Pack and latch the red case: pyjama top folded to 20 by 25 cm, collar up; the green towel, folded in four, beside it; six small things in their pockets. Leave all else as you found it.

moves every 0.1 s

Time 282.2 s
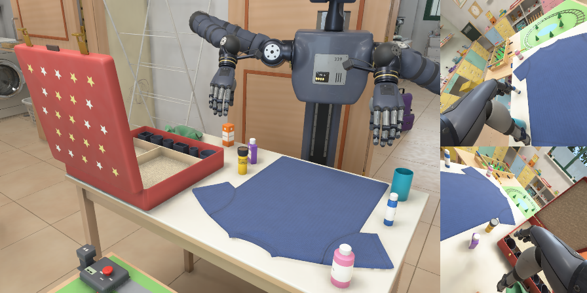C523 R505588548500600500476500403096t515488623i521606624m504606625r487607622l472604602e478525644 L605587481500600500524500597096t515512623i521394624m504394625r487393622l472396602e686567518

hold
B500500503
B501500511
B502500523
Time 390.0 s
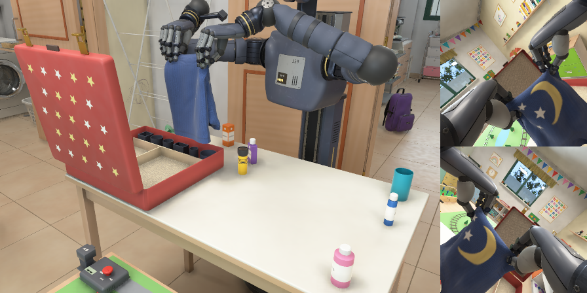C523 R465542523481590460462456419002t515536624i521553626m504552628r487547622l473549609e454549627 L487542498457590489587544523000t516466624i522449626m503454625r488453622l472451609e593538469

L500499501500501500500
L501499500
L501500499500500500500
hold
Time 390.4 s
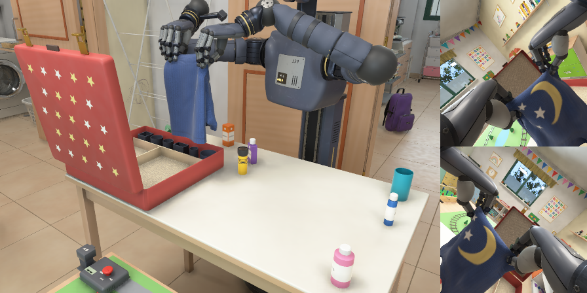C523 R465542523481590460462456419002t515536624i521553626m504552628r487547622l473549609e454549627 L487542498457590489587544523000t516466624i522449626m503454625r488453622l472451609e593538469

hold
hold
hold
hold
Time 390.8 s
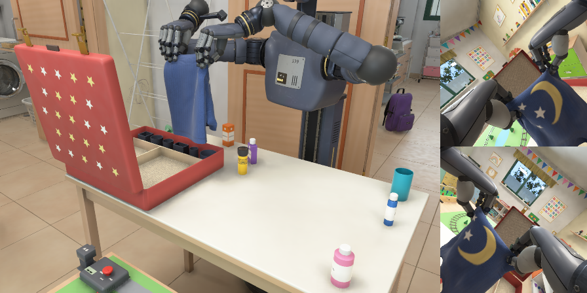C523 R465542523481590460462456419002t515536624i521553626m504552628r487547622l473549609e454549627 L486542498457590489587544523000t516466624i522449626m503454625r488453622l472451609e593539469

hold
hold
hold
hold
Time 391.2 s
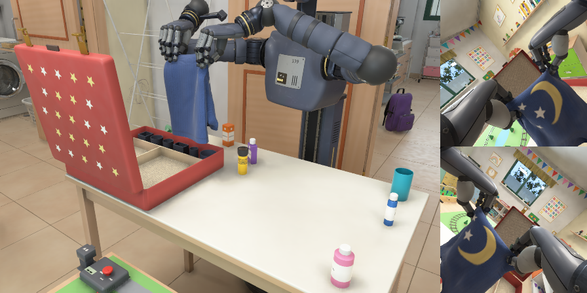C523 R465542523481590460462456419002t515536624i521553626m504552628r487547622l473549609e454549627 L486542498457590489587544523000t516466624i522449626m503454625r488453622l472451609e593539469

hold
hold
hold
hold
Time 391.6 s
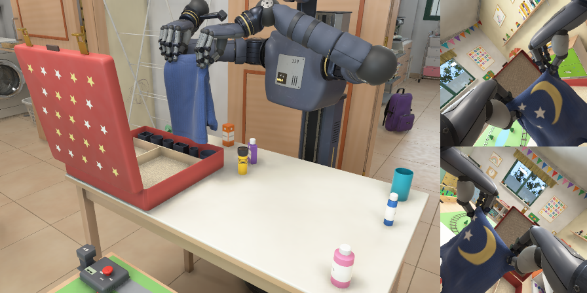C523 R465542523481590460462456419002t515536624i521553626m504552628r487547622l473549609e454549627 L486542498457590489587544523000t516466624i522449626m503454625r488453622l472451609e593538469

hold
hold
R498500505500499500500 L499500506500499500500
R495500511500498500500 L498500513500498500500
R493500516500497500500 L497500521500497500500
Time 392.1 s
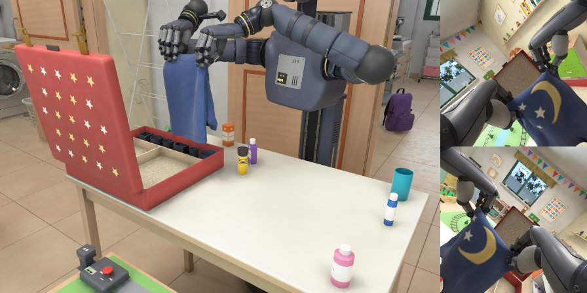C523 R464542525482590460463456418002t515536624i521553626m504552628r487547622l473549609e454550630 L486542500457590488586544524000t516466624i522449626m503454625r488453622l472451609e591538470

R492500520500496500500 L497500525500496500500
R493500521500495500500 L497500526500495500500
R494501521500495500500 L498501526500495500500
R495502520500495500500 L499502526500495500500
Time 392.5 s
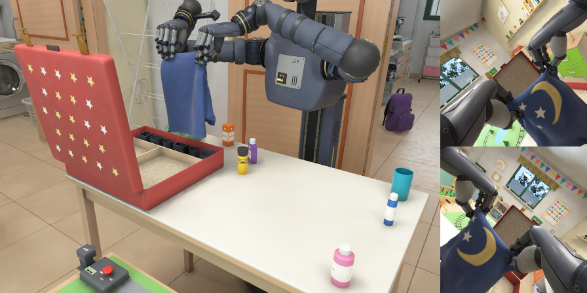C523 R461542534484590459469456416002t515536624i521553626m504552628r487547622l473549609e454552640 L485542511458590485585544530000t516466624i522449626m503454625r488453622l472451609e582535473

R496502521500495500500 L500502525500495500500
R497502521500495499500 L502502525500495500500
R499503521500495499500 L503503525500495500500e482487512
R502504521500494500500 L505504525500495499500
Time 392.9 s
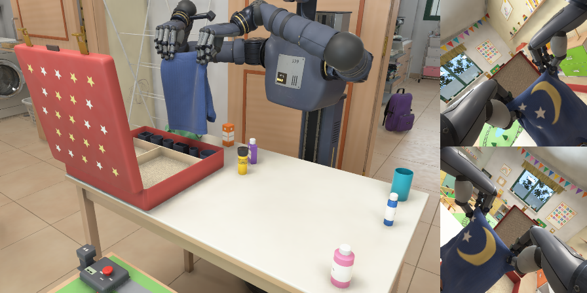C523 R460543543488590457475456414002t515536624i521553626m504552628r487547622l473549609e455554650 L485543522459590482582544536000t516466624i522449626m503454625r488453622l472451609e574530477

R505505521501494500500 L508504524500494499500
R508505519501495500500 L510505522500495500500
R510506518500496500500 L512507521500496500500
R512509517 L514509519
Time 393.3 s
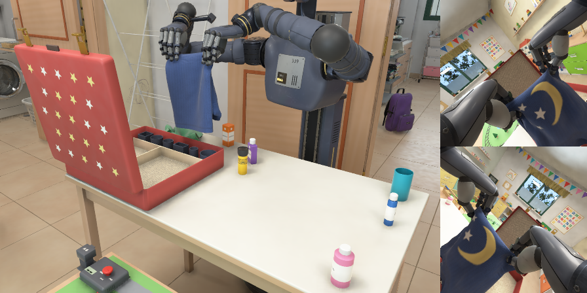C523 R463546551491590457482456412002t515536624i521553626m504552628r487547622l473549609e458556660 L489546532461590479579544542000t516466624i522449626m503454625r488453622l472451609e567527482

R513512517 L514511518
R513514516 L512514516
R511516514 L510516513
R505518506 L505519505e496505502
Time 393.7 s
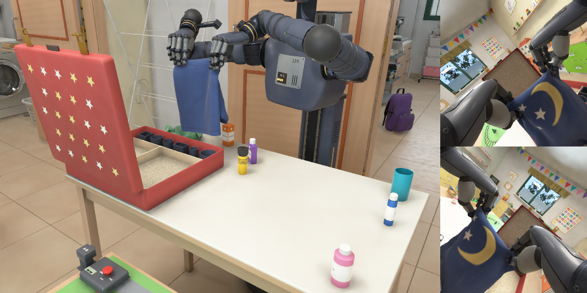C523 R468552558491590457482456412002t515536624i521553626m504552628r487547622l473549609e462557670 L494552539461590479579544543000t516466624i522449626m503454625r488453622l472451609e563528484

R498519497 L498520497e500508497
R492518489 L492518489
R489515484 L489515484
R487512482 L487512482
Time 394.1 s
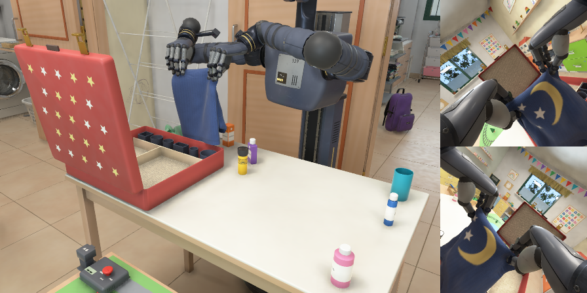C523 R465559555491590457482456412002t515536624i521553626m504552628r487547622l473549609e462560669 L492559535462590479579544543000t516466624i522449626m503454625r488453622l472451609e564532482

R486509481 L486509481
R486507481e494503484 L486507481
R486508481 L486507481
R486508481 L487508481
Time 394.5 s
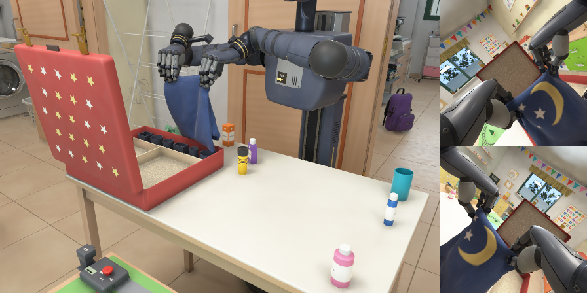C523 R459563547491590457482456412001t515536624i521553626m504552628r487547622l473549609e459562662 L486563527462590479579544543000t516466624i522449626m503454625r488453622l472451609e567537479

R487510482 L487510481
R486510482 L487510482e506507496
R486511483 L487511482e506506496
R487511483 L487511482
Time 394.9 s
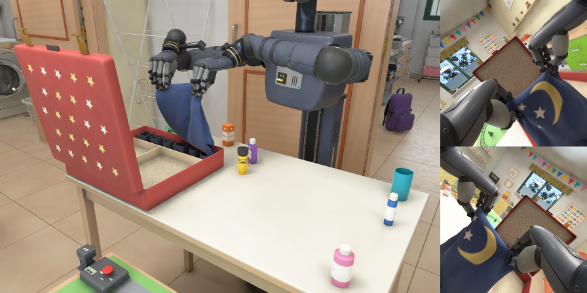C523 R453568539491590457482456412001t515536624i521553626m504552628r487547622l473549609e457566655 L480568519462590479579544543000t516466624i522449626m503454625r488453622l472451609e570540477

R488512483 L487512483
R488513483 L488513483
R488514484 L488514483
R488514484 L488514484
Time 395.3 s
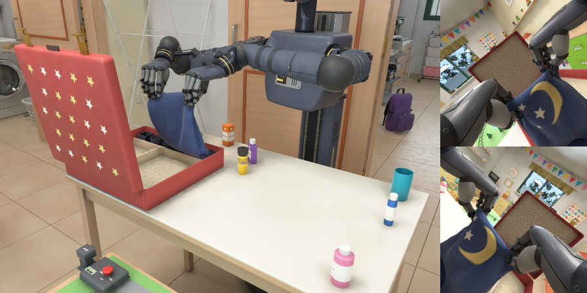C523 R448574531491590457482456412001t515536624i521553626m504552628r487547622l473549609e457569648 L474573511462590479579544543000t516466624i522449626m503454625r488453622l472451609e571545476

R488515484 L488515485
R489515484 L489515485e501507499
R489516485 L489516485e501507499
R489517486 L489516485e501508499
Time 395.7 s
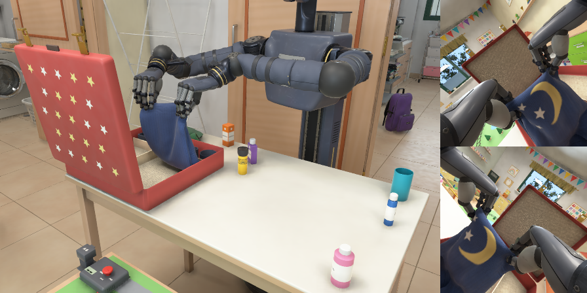C523 R443579525491590457482456412002t515536624i521553626m504552628r487547622l473549609e456572642 L470579505462590479579544543000t516466624i522449626m503454625r488453622l472451609e572548475

R489517486 L490517486
R489517486 L490517486
R491517487 L490517487
R493513490 L493514490
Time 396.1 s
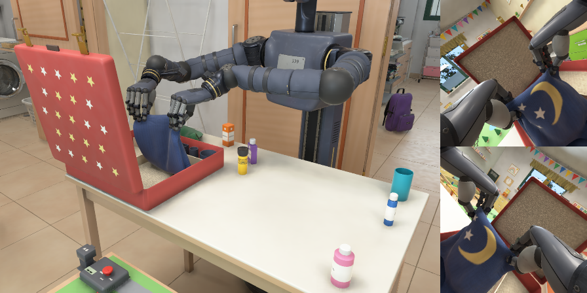C523 R438588518491590457482456412001t515536624i521553626m504552628r487547622l473549609e457575637 L465588498462590479579544543000t516466624i522449626m503454625r488453622l472451609e571553475

R495509494 L496509494
L498503497
L500501500
R500499500
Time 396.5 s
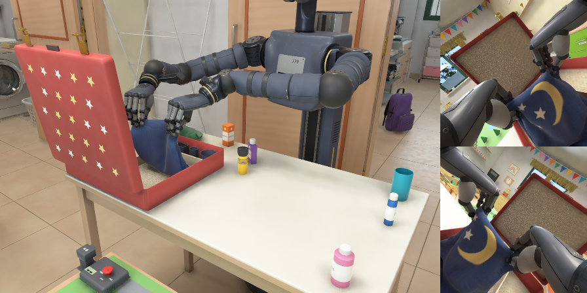C523 R437590517491590457482456412001t515536624i521553626m504552628r487547622l473549609e457576635 L463590497461590479579544543000t516466624i522449626m503454625r488453622l472451609e571555475

hold
hold
hold
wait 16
R498503498 L498503498
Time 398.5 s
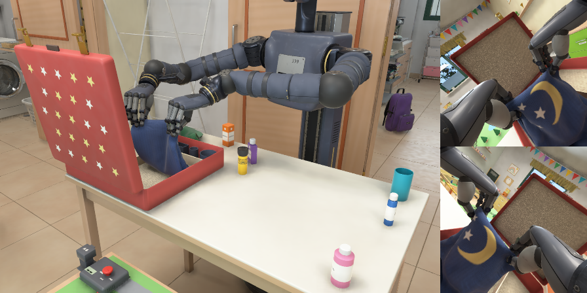C523 R437590516491590457482456412001t515536624i521553626m504552628r487547622l473549609e457576635 L463590497461590479579544543000t516466624i522449626m503454625r488453622l472451609e571555475

R495506495 L495506495
R493509492e500500492 L493509492
R492511490e500500491 L492511490
R492512490 L491512490
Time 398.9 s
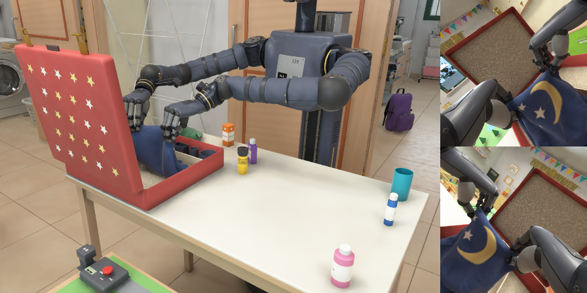C523 R434594513491590457482456412001t515536624i521553626m504552628r487547622l473549609e457577632 L461594494462590479579544543000t516466624i522449626m503454625r488453622l472451609e570557476

R492513490 L492512490e497505502
R491513490 L492513491e497503502
R492513491 L492513491
R492513491 L492513490
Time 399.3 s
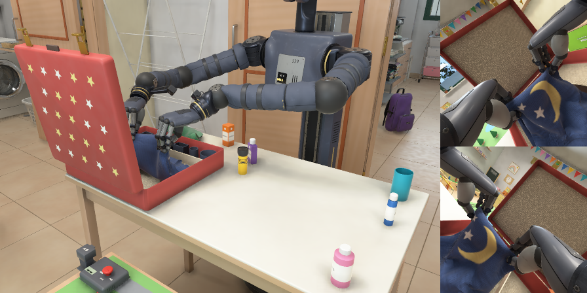C523 R430600509491590457482456412001t515536624i521553626m504552628r487547622l473549609e458578627 L456600489462590479579544543000t516466624i522449626m503454625r488453622l472451609e569559477

R492513490 L493513490
R493513490 L493513491
R493513491 L493513491
R493513491 L493513491
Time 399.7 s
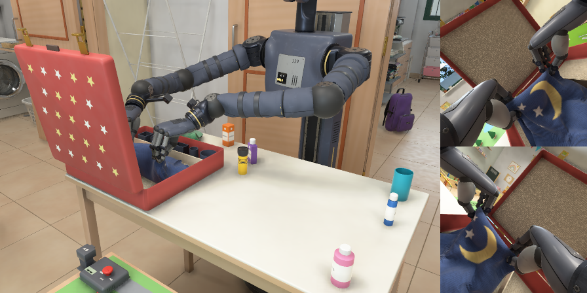C523 R427606504491590457482456412001t515536624i521553626m504552628r487547622l473549609e460580622 L453606485462590479579544543000t516466624i522449626m503454625r488453622l472451609e567562478

R493514491 L493514491
R494514491 L494514490
R493514491 L494514491
R493514491 L494514492
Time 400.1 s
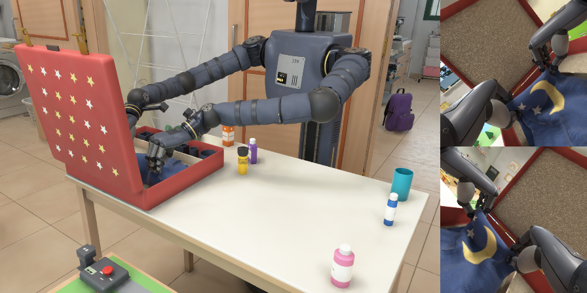C523 R424612500491590457482456412001t515536624i521553626m504552628r487547622l473549609e462582616 L450613481462590479579544543000t516466624i522449626m503454625r488453622l472451609e566566480

R494514492 L493514492e496504504
R494515492 L494514492
R494515492501500500500 L494514492
R494515492 L495515492500500499500
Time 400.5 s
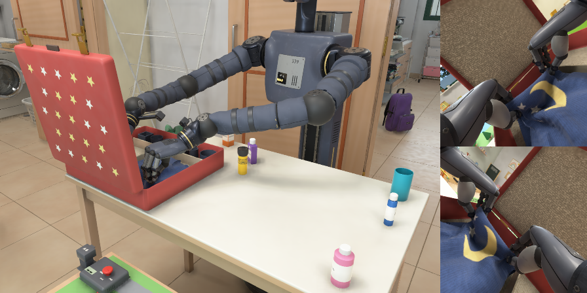C523 R421619497491590458482457412001t515536624i521553626m504552628r487547622l473549609e465584609 L448619477462590479579543543000t516466624i522449626m503454625r488453622l472451609e564569482

R495514493 L495514492
R496511495501501500500 L496511494501500499500
R497507496 L497508497
hold
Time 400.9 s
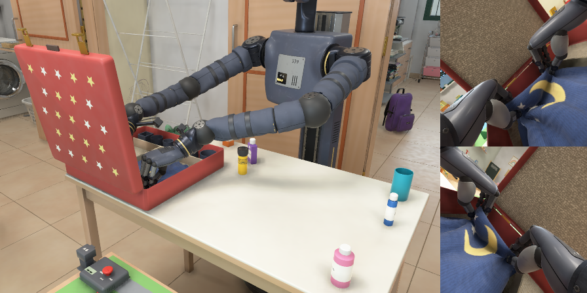C523 R420623495491591459481458411001t515536624i521553626m504552628r487547622l473549609e467585604 L446623475463591480580542543000t516466624i522449626m503454625r488453622l472451609e561571484

R500501500
hold
hold
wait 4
R499500500500499500500 L500501499
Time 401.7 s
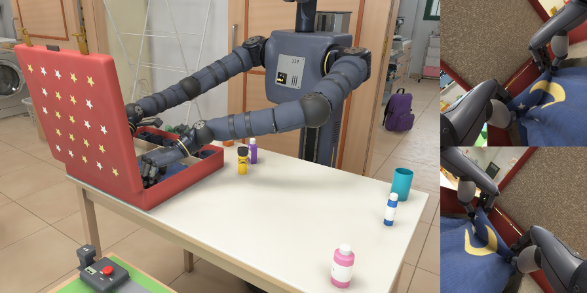C523 R420624495491591459481458411001t515536624i521553626m504552628r487547622l473549609e467585604 L446623475463591480580542543000t516466624i522449626m503454625r488453622l472451609e561571484

Rt504530486i498482492m501490493r500504500l499504500 L500502499t503471488i497517492m502504497r499496501l499496501
R500501499t501511496i500498498m500505499r500510500l499509501 Lt500489497i499500498m501492500r499488501l499490501
Rt500495500i499511499m500510497r500514500l499516500 L500501500t499504500i499488500m501482500r500485500l499483501
R500501499t499491500i498511499m499513499r500515500l500512500 L500501499t499508501i499489499m501483500l500486500
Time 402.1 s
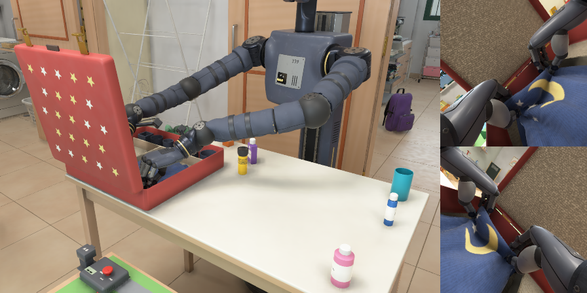C523 R419624495492591459482458411005t516537623i523557626m504557627r487555622l472557610e468585603 L446624475463591480580542543003t516463623i522444626m504446625r487443622l471442610e561571484

R500501499t499488501i497512498m499511497r500511500l501506499 L500501499t499511501i499488498m501484500r501492499l501492499
R500502499i499507499m500506499l501506499 L500501500t499507501i499493499m500493500r500494500l501495499
Rt500497500i499502500m500501499 L500501500t500502500i500497500m500498500
Rl500504500 Lm500502501
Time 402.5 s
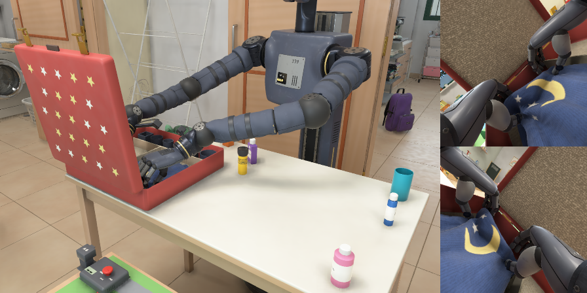C523 R419624494492591459482458411025t515527624i521567625m504567625r487566622l473567609e468585602 L446625474463591480580542543026t515473624i521433625m504432625r487434622l472432609e561572484

Rt500503500i500502500m500501500r500498500l500499500 Lt500493499i500499500m500500501r500502500l500502500
Rt500509499i500500499m500499500r500497500 Lt501487497i500502499m500501499
Rt501515497i500496499m500498499 Lt501482495i500506498m500502498
Rt502519494i500492498m500496499l500499500 Lt501487497
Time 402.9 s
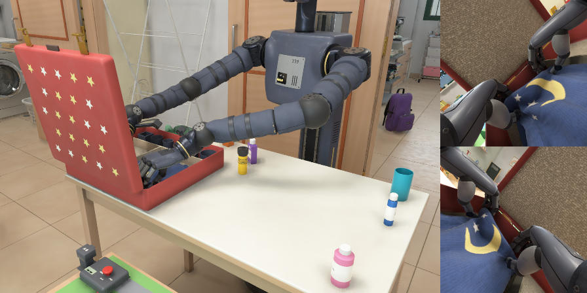C523 R419625494492591459482458411016t515535623i521566624m504566625r487564622l473566609e468585602 L446625474463591480580542543012t516462622i521435624m504434624r487436622l472434609e561572484

Rt501512496i500494499r500499500l500499500 Lt500494499i500503500m500501500
R499495500t500503500i500498500r500498500l500498500 L499496500t500500501r500501500
R499490499t499495503i500501501l500498500 L499490499499500500500t500503501i500499501l500501500
R499484499t499493503i500502501m500500501r500498500l500498500 L499484499t500504501r500502500l500502500
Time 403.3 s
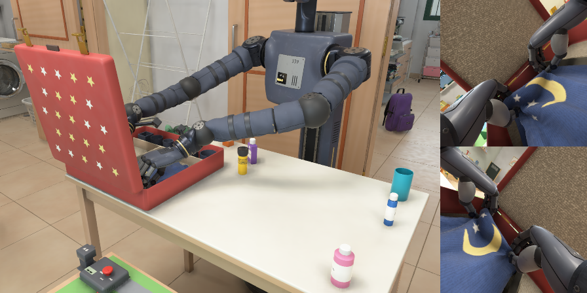C523 R419623494492591459482458411004t516543621i521562624m504563624r487562622l473565609e468584602 L446623474463591480580542543008t516459622i521437624m504435624r487437622l472435609e561571484

R500480499r500498500l500497500 L499480499t500504501r500502500e499486497
R500478500501500500500t499488502i500502501m500502501r500503500l500502500 L499478500501499499500t500504501i500499500l500502500e500482497
R500478501502500499500t500489502i500502501m500503501r500505500l500505500 L500477500501500498500m500500501
R500481501503500499500 L501481501501500497500t499503501i500499500
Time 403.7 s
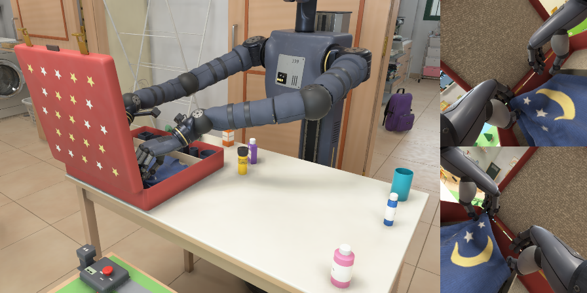C523 R419614494492591460482459411017t515532624i521565625m504565625r487564622l473565609e465580603 L445614474464591480580541543013t516464623i521435625m504435624r488439622l472437609e561564482

R501489500 L500489501
R501497500t500498500 Lt499508501m500499500r500495500l500495500
L500501500t500507501i500499501
R500500500 L500500500
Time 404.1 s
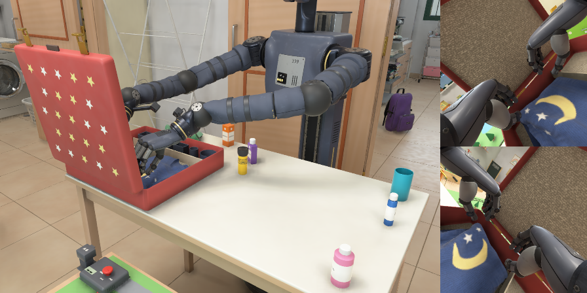C523 R419611494492592462482461410023t515528624i521565626m504566626r487566622l472568609e465578603 L445611474466592481581539544020t515470624i521435625m504434625r487435622l472434609e561562482

hold
hold
hold
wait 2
R502489503503501499500t500493500i500507500m500507500r500507500l500507500 L504489502501501497500t500507500i500494500m500493500r500493500l500493500
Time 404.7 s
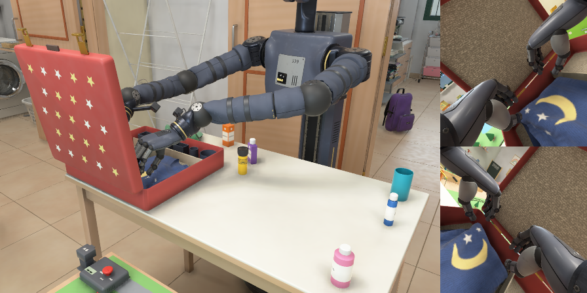C523 R419611494493592462481461410023t515528624i521565626m504566626r487566622l472568609e465578603 L446611475466592481581539544023t515472624i521434626m504434625r487434622l472432609e561562482

R503477507506502499500t500491500i500510500m500509500r500510500l500509500 L508478504503502494500t500510500i500491500m500491500r500490500l500490500
R505466513509504498500l500508500 L513467506505503492500r500492500
R507464519511506497500l500504500 L519463509506504490500r500496500
R508466525511508496500 L524464511505506490500
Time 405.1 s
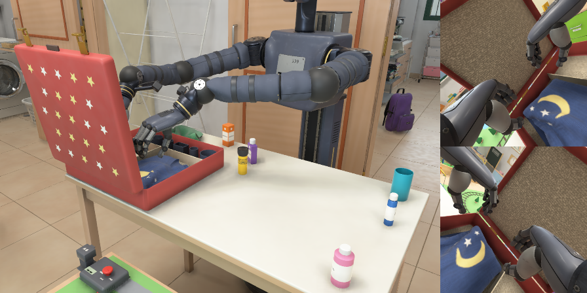C523 R421597501493597475474475407041t515519624i521575626m504575626r487576622l472577609e461570607 L452597478477597489587525542041t515481624i521425626m504425625r487425622l472422609e564552480

R508471531510510496500t500499500 L527468514504508490500e517474491
R508475536509511496500 L528473515503508490500e518477492
R508479538509510496500 L529476516503508491500e517480493
R508483540509510496500 L529480516503508491500
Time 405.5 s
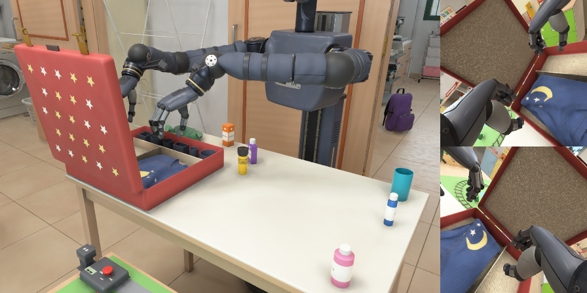C523 R425587517496599490458489410042t515519624i521575626m504575626r487576622l472577609e456562618 L465586485490599496594511531041t515481624i521425626m504425625r487424622l472422609e571542476

R509485540508510496500 L529482516503507491500
R509488541508510496500e496488528 L527485516503507492500
R509491542507510496500e497489530 L526487516503508493500
R510493543506511496500e498492531 L524489516502509494500
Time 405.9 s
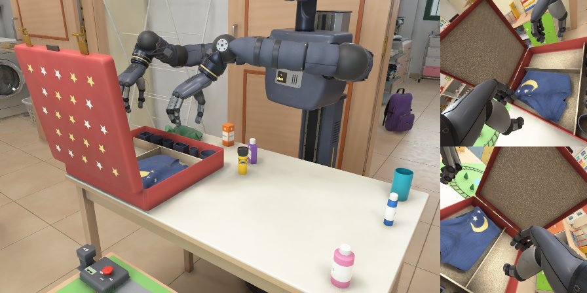C523 R429583536500600500444500417042t515519624i521575626m504575626r487576622l472577609e454557631 L477579492500600500598500520041t515481624i521425626m504425625r487424622l472422609e577537474

R511495543505512496500e499494530 L523492515501509494500
R512494542504513497500 L521493514501508495500e511495497
R512496541503512497500 L519494514501508496500
R510497532502509497500 L515496511500506497500
